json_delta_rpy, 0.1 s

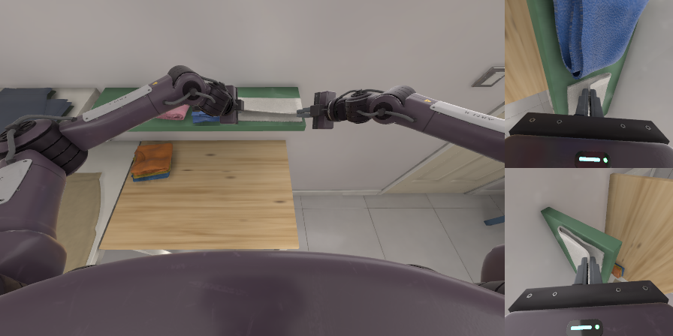R 640 -175 383, 57 55 -61, -73 0 -68, 3. L 660 49 385, 66 -23 -71, 73 0 68, 3. Base. Head 0 58. Camera 126 -2 844, 53 0 -85, 0 -100 0

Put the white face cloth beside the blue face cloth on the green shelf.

{"right": {"grip": 0.13}, "left": {"grip": 0.13}}
